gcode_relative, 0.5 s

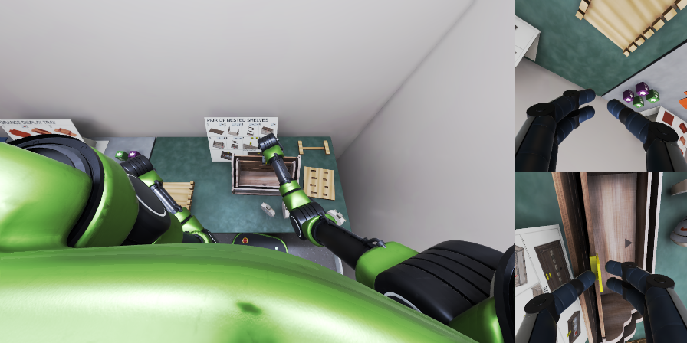R 553 68 184, -9 -2 -100, -98 -17 10, 12, tips 0 -16 145, 12 14 146, -12 14 146. L 301 573 317, 45 30 -84, -68 73 -11, 14, tips 0 16 145, 12 -16 147, -12 -15 147. Base. Camera 92 15 1021, 41 9 -91, 21 -98 0

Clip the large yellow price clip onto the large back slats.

T1 G91 G1 X-15.0 Y-18.5 Z27.0 A9.3 B7.6 C-16.8 S16.0
T1 M100 (thumb) 0.0 0.2 -0.9
T1 M100 (index) 0.0 1.5 0.0
T1 M100 (middle) 0.0 2.7 0.1
T2 G91 G1 X0.0 Y0.0 Z0.0 A0.0 B0.0 C0.0 S14.5
